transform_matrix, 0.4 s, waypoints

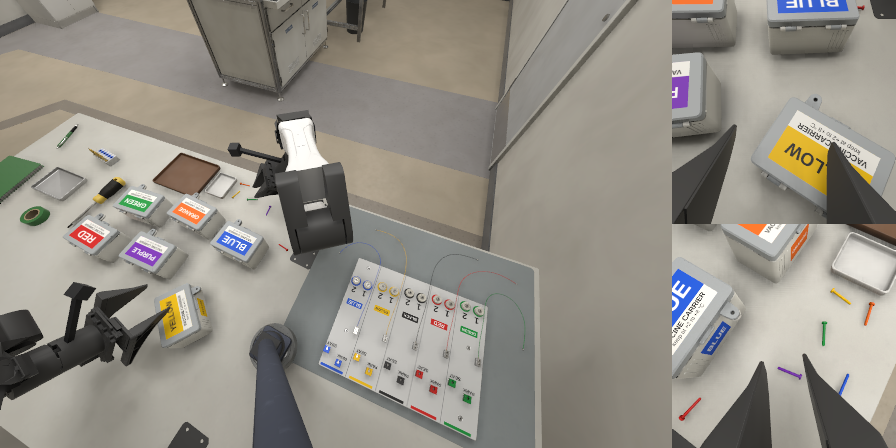R 241 -303 117, 48 34 -81, 68 -73 10, 31. L 270 37 108, -4 -70 -71, -98 18 -12, 75. Camera -130 -58 627, 22 -43 -88, -89 -46 0
right matrix: 0.558 0.679 0.477 0.241 0.597 -0.728 0.338 -0.303 0.576 0.096 -0.811 0.117; gripper: 0.031
left matrix: -0.210 -0.977 -0.045 0.270 -0.691 0.180 -0.700 0.037 0.692 -0.116 -0.713 0.108; gripper: 0.075

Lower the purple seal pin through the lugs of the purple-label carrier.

right matrix: 0.281 0.929 0.242 0.240 0.826 -0.362 0.432 -0.307 0.488 0.078 -0.869 0.103; gripper: 0.023
